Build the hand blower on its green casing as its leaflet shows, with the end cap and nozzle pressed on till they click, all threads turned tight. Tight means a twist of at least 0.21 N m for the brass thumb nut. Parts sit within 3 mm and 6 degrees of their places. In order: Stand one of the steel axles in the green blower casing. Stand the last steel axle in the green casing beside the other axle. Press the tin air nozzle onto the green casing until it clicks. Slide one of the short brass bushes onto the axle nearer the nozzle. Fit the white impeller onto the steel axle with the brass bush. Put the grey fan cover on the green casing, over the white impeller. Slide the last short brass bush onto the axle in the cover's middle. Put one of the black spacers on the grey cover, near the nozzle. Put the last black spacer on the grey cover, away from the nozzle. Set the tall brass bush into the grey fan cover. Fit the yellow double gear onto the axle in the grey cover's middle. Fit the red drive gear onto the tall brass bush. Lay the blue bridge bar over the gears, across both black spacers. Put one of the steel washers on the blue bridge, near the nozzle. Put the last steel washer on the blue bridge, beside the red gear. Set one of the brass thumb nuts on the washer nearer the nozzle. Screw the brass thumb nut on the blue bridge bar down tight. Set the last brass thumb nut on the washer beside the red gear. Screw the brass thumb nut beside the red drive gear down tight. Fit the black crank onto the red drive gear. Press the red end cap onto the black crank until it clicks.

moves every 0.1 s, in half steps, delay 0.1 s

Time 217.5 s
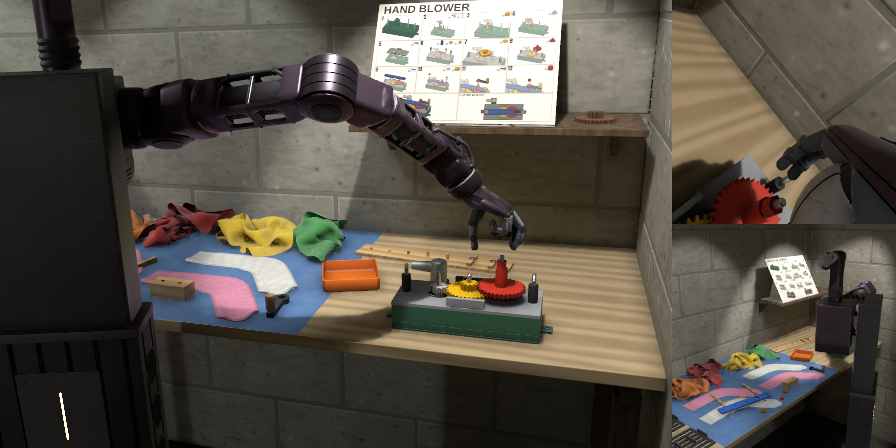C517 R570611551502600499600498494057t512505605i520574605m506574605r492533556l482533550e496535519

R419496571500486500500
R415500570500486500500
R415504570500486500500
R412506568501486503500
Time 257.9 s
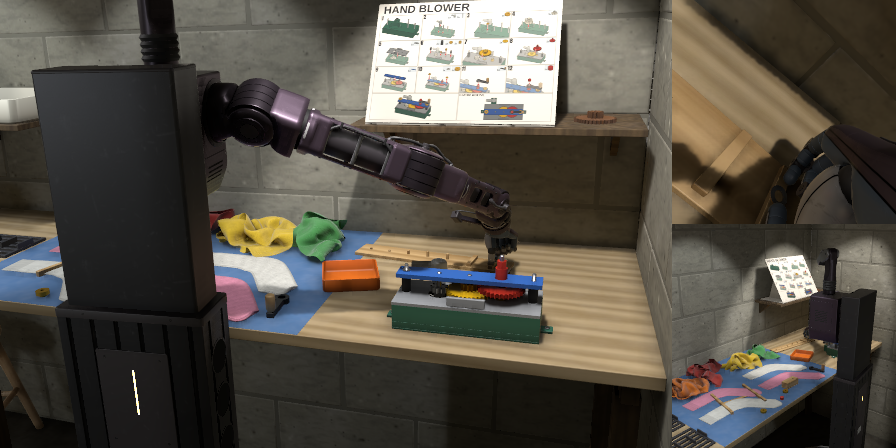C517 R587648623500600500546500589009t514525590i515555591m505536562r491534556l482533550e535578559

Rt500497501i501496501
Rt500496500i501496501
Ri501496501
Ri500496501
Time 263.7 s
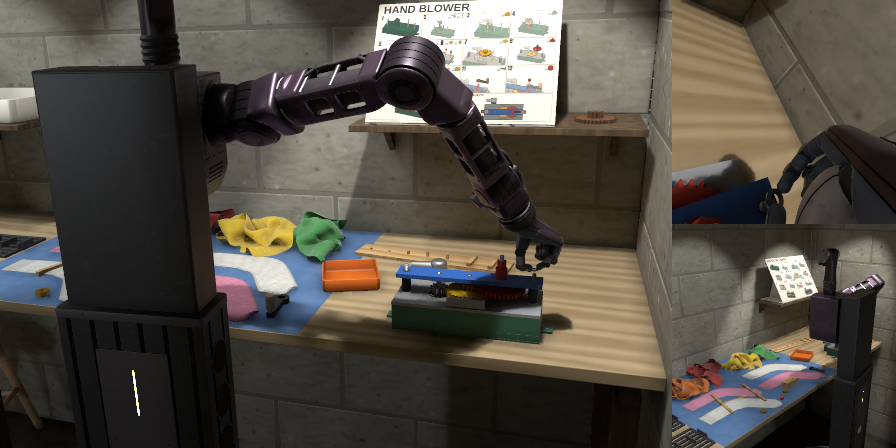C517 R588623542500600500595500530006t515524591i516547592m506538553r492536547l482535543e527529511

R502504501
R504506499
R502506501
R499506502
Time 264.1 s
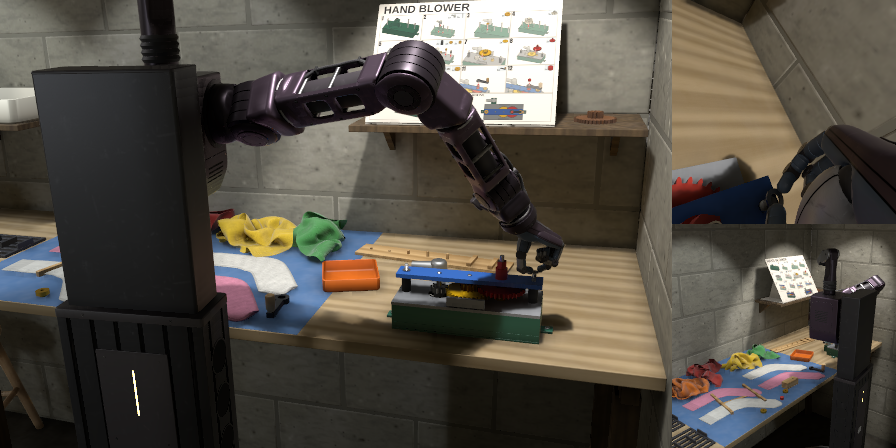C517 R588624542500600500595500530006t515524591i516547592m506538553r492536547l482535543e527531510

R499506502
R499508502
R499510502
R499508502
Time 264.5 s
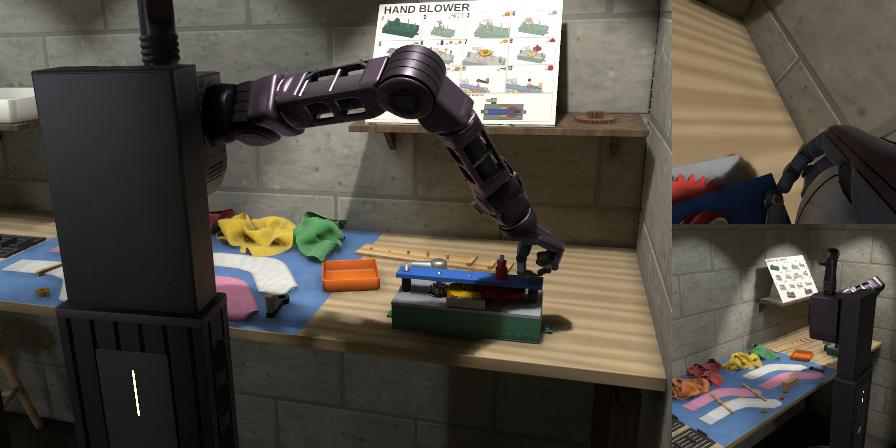C517 R588625542500600501595499530006t514524591i516547592m506538553r492536547l482535543e528532510

R499506502t500502499i500495497
R497504501t500501500i500498499
Rt500499500i500501500
Rt499496501i500504500
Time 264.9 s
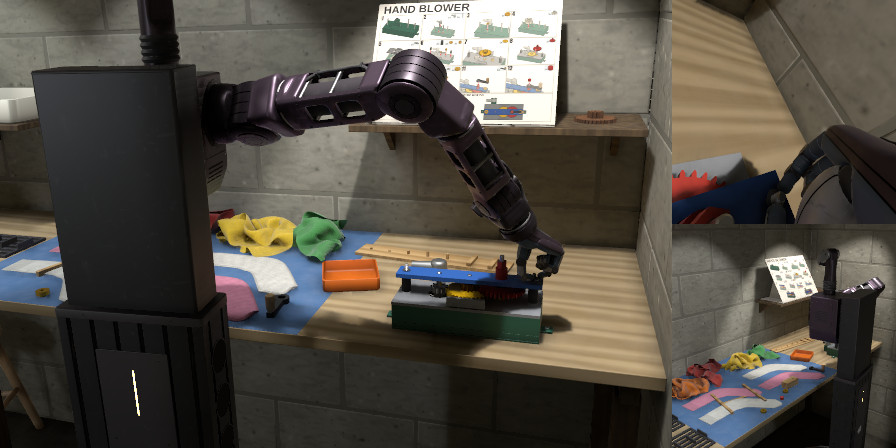C517 R589627542500600500595499530006t515523591i516546592m506538553r492536547l482535543e528534510

Rt499494500i500506500
Rt499496499i499511500m500499504r500500501l500500502
Rt500500499m500499506r500498505l500499502
Ri499506500m500499506r500499504l501498505
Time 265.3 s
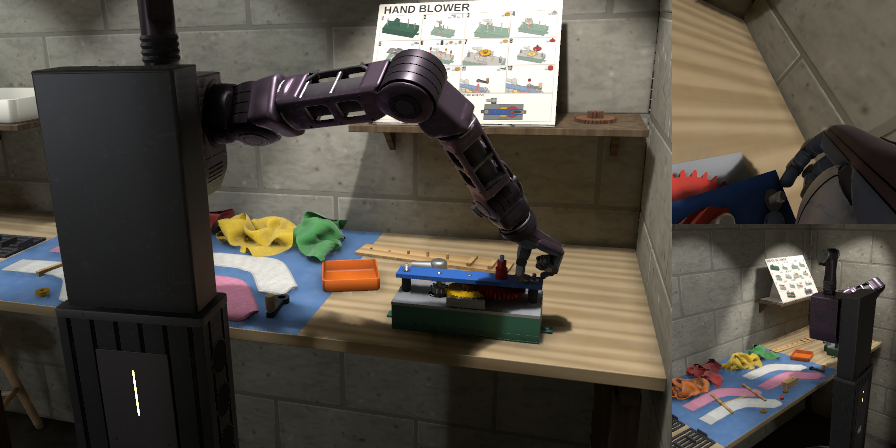C517 R588627542500600500595499530015t514518591i515555592m506537555r492536548l481534544e528534510

Ri499502500m500500505l500500503
Rr500498503l500500502
Rm500500502r500498503l500500501
Rl500500501
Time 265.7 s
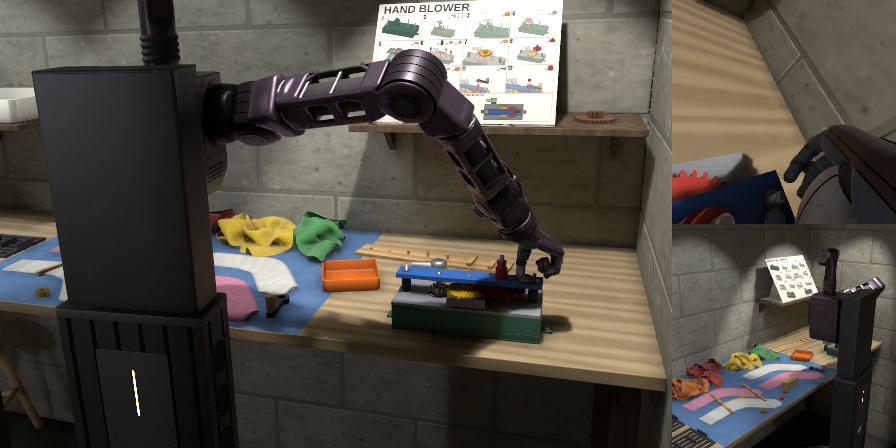C517 R588627542500600500595499530015t514520591i514558592m506537561r492534553l481534547e528534510

Rr500501502l501499503
R499496504
R499484504
R497472501
R497468501
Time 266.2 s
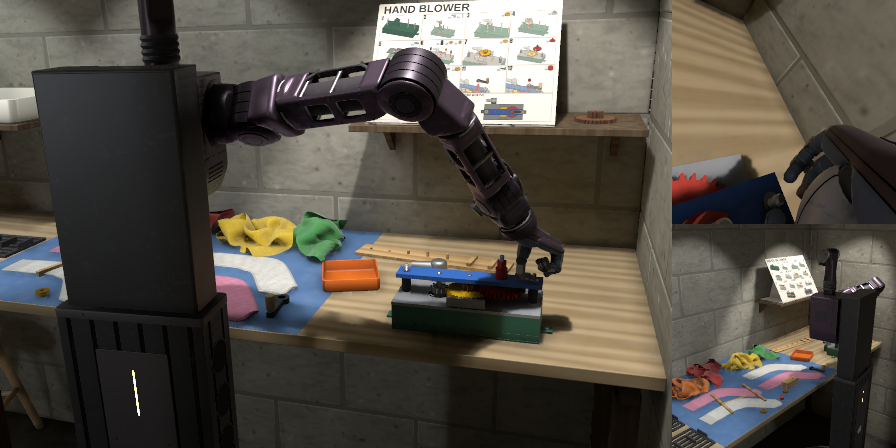C517 R589626542500600501595499530015t514520591i514558592m506537562r492534555l482532550e528533510

R497472501
R499484502
R499494502
hold
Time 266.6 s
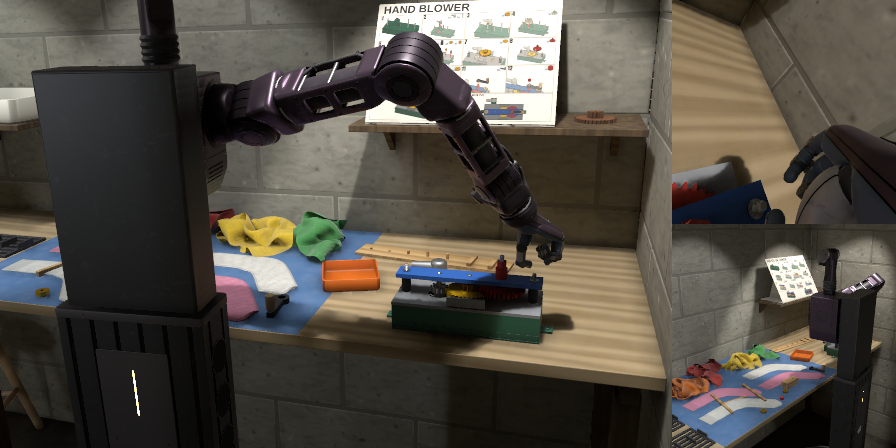C517 R588620542500600500595499530015t514520591i514558592m506537562r492534555l482532550e527528511

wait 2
Rt501499503i500503504m499500504
Rt501491510i500513511m499504519
Rt501479514i502523513m499522537
Rt501474510i503525508m499544538
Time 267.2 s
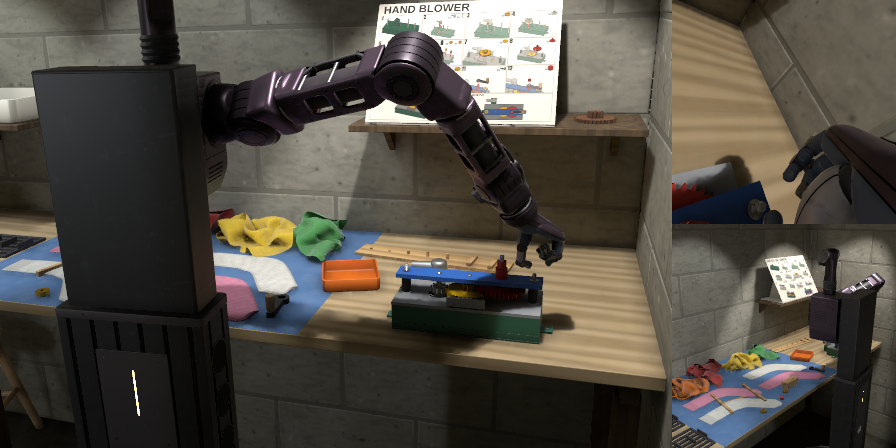C517 R588620542500600500595499530019t515518594i514563597m505536568r492534555l482532550e527527511

Rt499479503i504514502m498544523
Rt498489499i504506499m502531506
Rt498495499i503503500m502516500
hold
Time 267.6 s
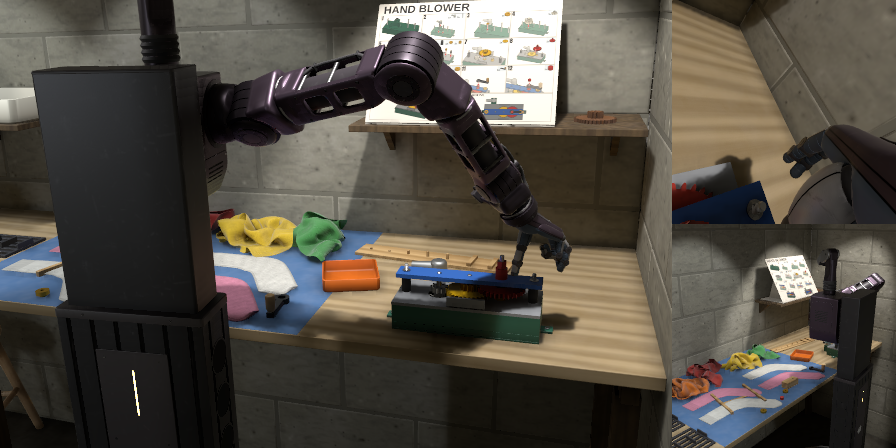C517 R589620542500600500595499530080t514491604i518587605m503582605r492534555l482532550e527527511

hold
R480492503500494500500t499504501i500496501m500493500
R459486507500488500500t499516501i500488500m500488500
R441484517498486499500i500489500m500488500
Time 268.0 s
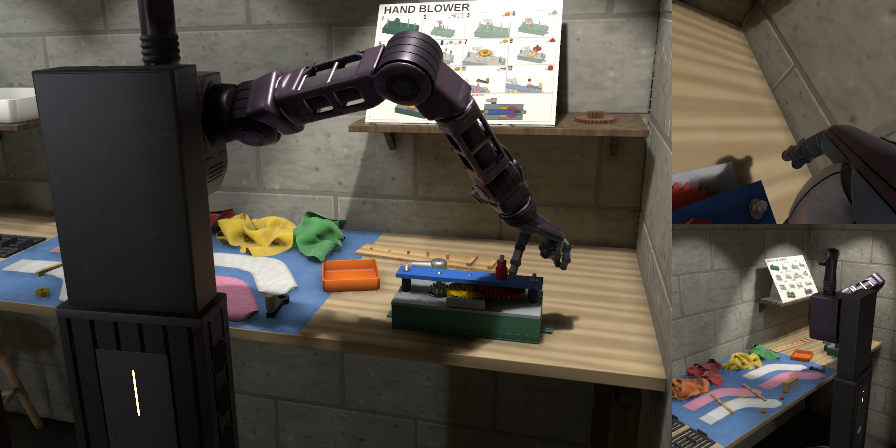C517 R587620542500600501595500532080t513490603i520586605m505588605r492534555l482532550e526527510

R426486533500484500500t500512500m500488500
R425492554500486500500t500510500i500492499m500488500
R431498569499488502500t500504500i500498500m500498500
R436502577499490502500t501509499i500495500m500497499r500500498l500501498
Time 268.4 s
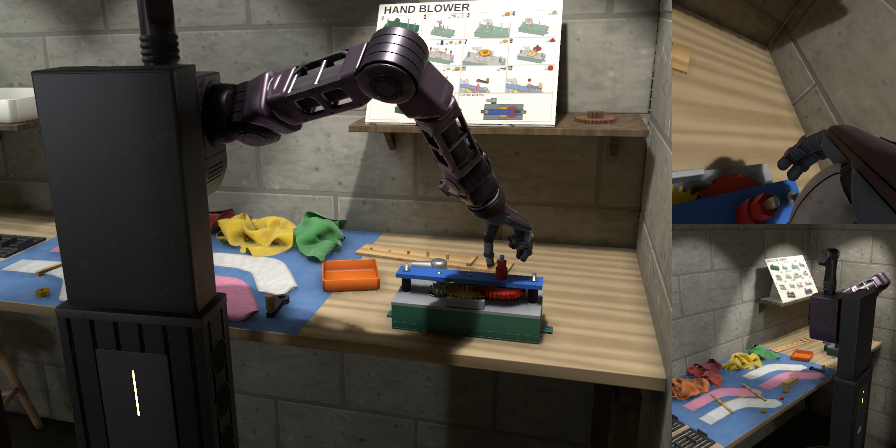C517 R573617548501600500591499542053t512507605i519574605m505571605r492534555l482532550e520526503

R441506581500490500500t501500500i500499500m500499500r499500500l500501500
R442506583500492500500t500504500i500497500m500495500l500500499
R444506584499492502500t500499500i500496500m500497500r500500501l500500501
R444506584499492502500t500504500i500498500m500499500
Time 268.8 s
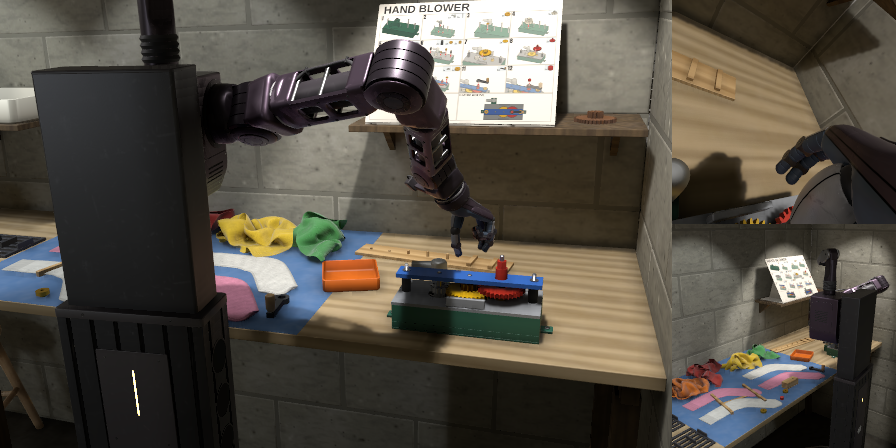C517 R560618565501600500588499548044t513512604i519570605m505568605r491534555l482533549e523531505

R443506582500494500500t500499500i500498500
R440502578502494501500
R440500572502494501500
R449500552500496500500
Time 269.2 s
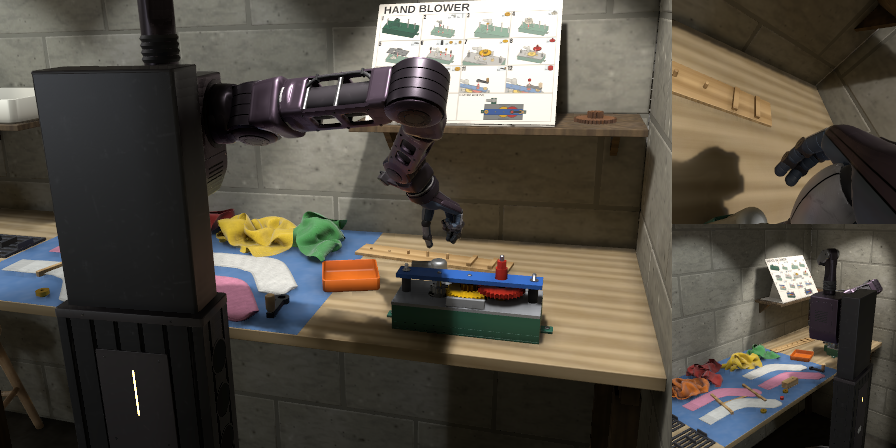C517 R548619583500600500585500552041t513513604i519567605m505567605r492534555l482533550e531537514

R462500535
R479500518
hold
hold
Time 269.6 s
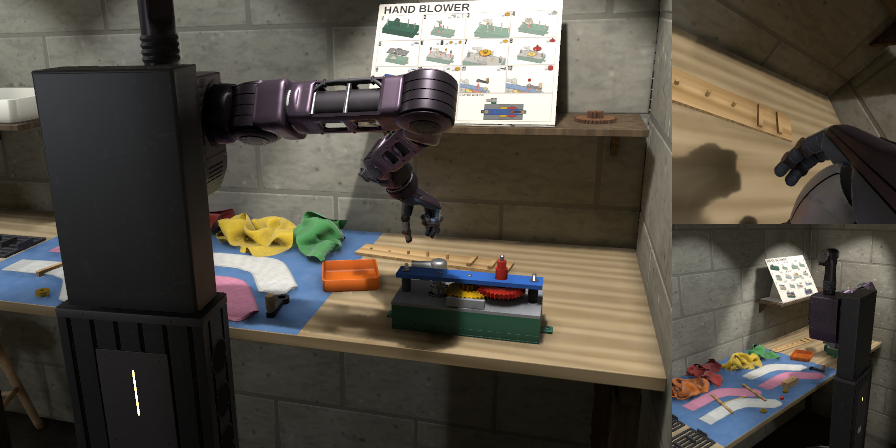C517 R540619591500600500584500554042t513512604i519567605m505567605r492534555l482533550e535542521

hold
hold
hold
B495503505
B486508514
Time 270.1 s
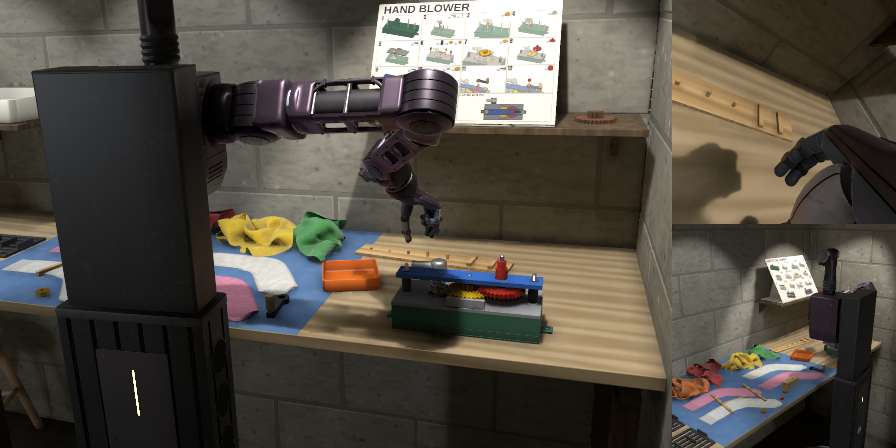C517 R540619591500600500584500554042t513512604i519567605m505567605r492534555l482533550e535542521

B476513525
B468517534
B460521542
B453525549
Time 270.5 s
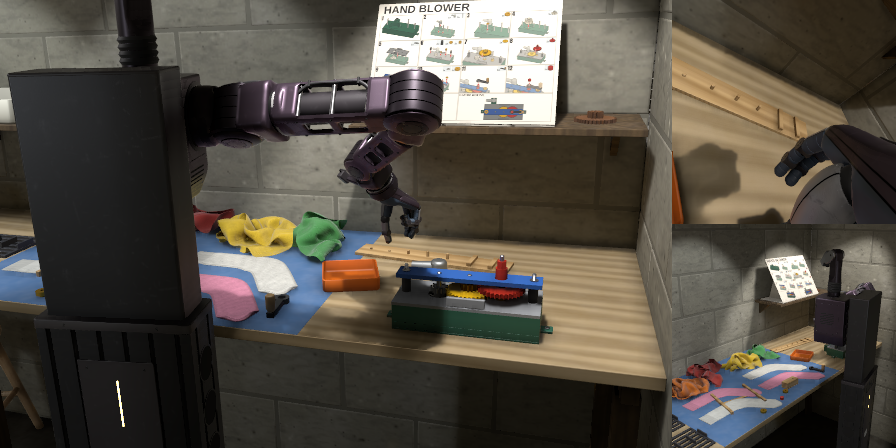C517 R527619591500600500579500561042t513512604i519567605m505567605r492534555l482533550e529542521

B448527554
B444529559
B442530561
B442530560
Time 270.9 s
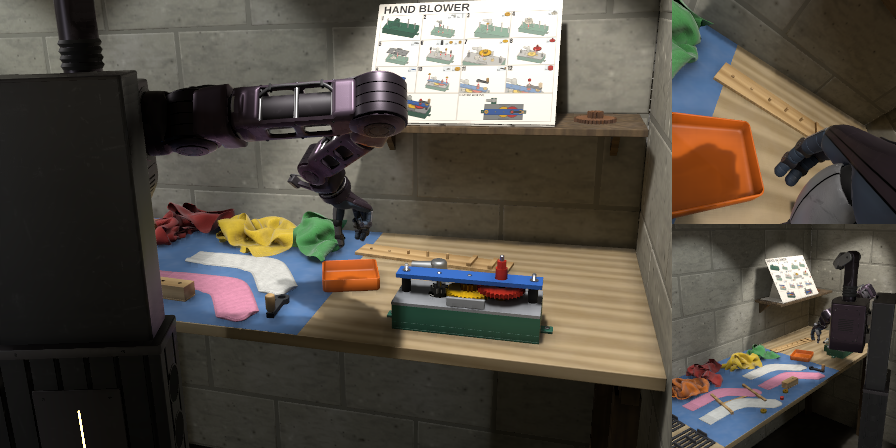C517 R500619588500600500568500573042t513512604i519567605m505567605r492534555l482533550e515542519

B442529560
B446527556
B451525551
B457522545
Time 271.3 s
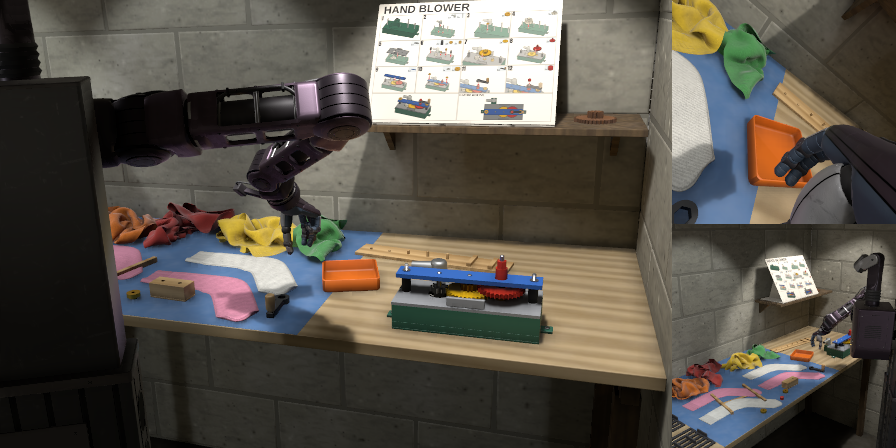C517 R475619579500600500554500584042t513512604i519567605m505567605r492534555l482533550e501542514

B466518536
B475514527
B484510518
B493504508
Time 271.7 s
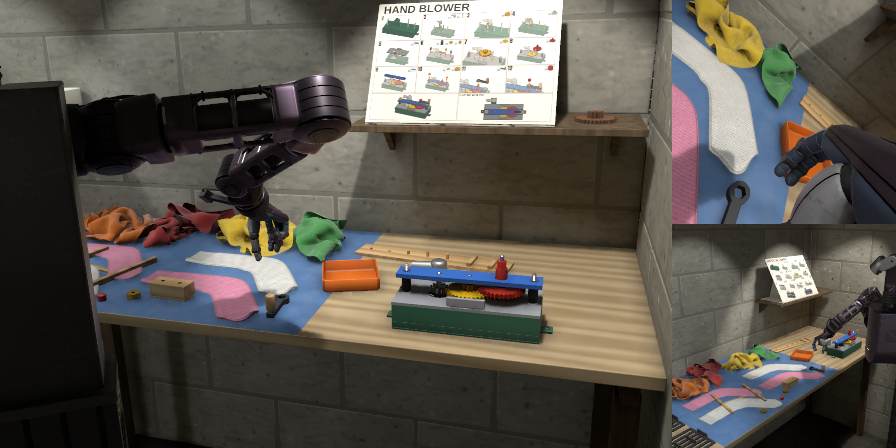C517 R461619572500600500545500589042t513512604i519567605m505567605r492534555l482533550e493542510

R497500503
hold
hold
hold
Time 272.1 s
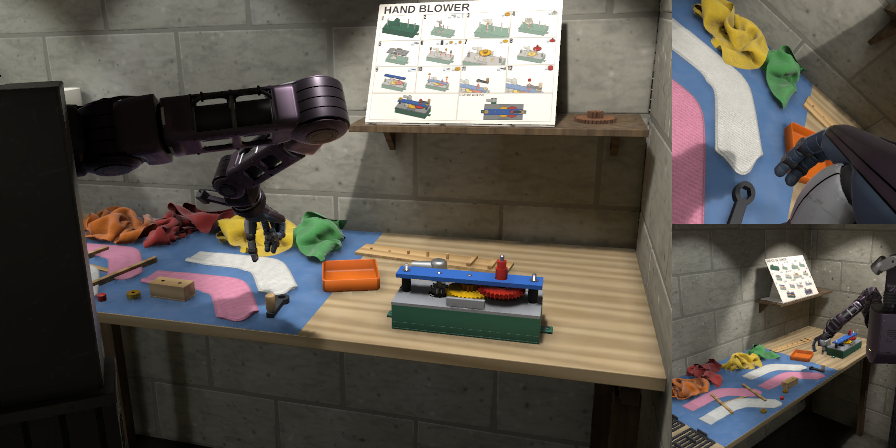C517 R460619573500600500544500590042t513512604i519567605m505567605r492534555l482533550e492542510

R473504505500498500500
R448510513500494500500
R428518523500488500500
R414524526500484500500
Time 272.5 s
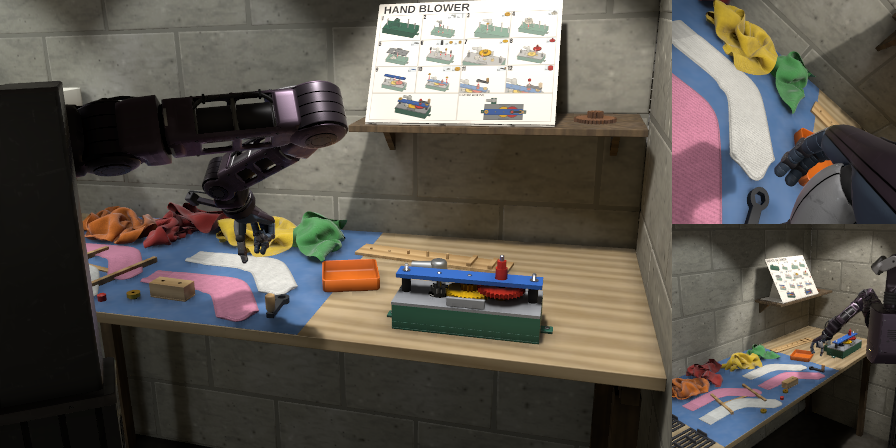C517 R453621574500600500542500591042t513512604i519567605m505567605r492534555l482533550e491544515

R404528529500482500500
R402528531500480500500
R404526531500480500500
R406526532500480500500
